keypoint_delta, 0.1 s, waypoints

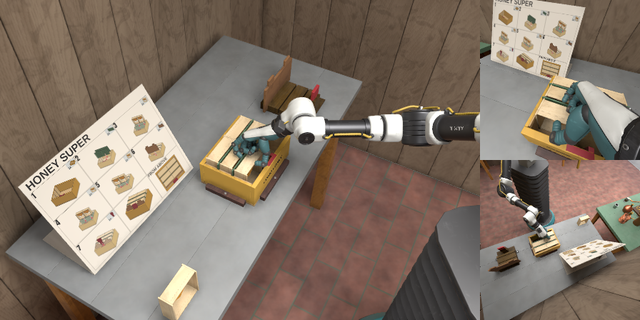R 24 1054 894, -26 87 -43, -87 -1 50, 26, tips 16 19 107, 16 75 107, 7 44 72, -10 41 64, -22 40 57. Base. Camera 1163, 0 76 65, 100 0 0

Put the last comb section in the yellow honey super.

R495490495504500498496500502t500500500i500500501m500500502r500500500l501500501 B499500500
